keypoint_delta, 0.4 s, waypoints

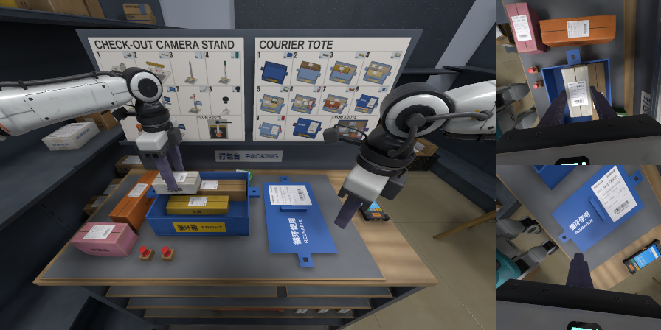R 218 338 221, 0 100 1, 73 0 68, 0. L -216 339 369, 0 100 0, 0 0 100, 58. Base. Head 0 38. Camera 505, 0 62 79, 100 0 0

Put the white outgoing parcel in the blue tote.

R500500500 L501521499500500490500500510 B500500500
